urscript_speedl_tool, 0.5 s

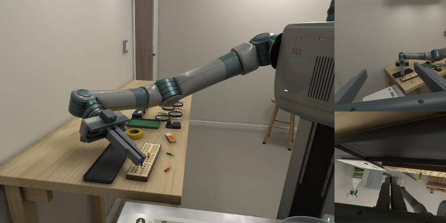R -63 295 498, 73 36 -59, 61 6 79, 4. L 248 53 246, -87 7 48, 48 1 88, 128. Camera 348, 1 32 95, 100 -3 0

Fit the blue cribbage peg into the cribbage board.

speedl(in_tool([0.009, 0.001, 0.003, 0.01, -0.04, 0.04]), a=5) # right
rq_move(255) # right
speedl(in_tool([0.000, 0.000, 0.000, 0.00, 0.00, 0.00]), a=5) # left
rq_move(0) # left
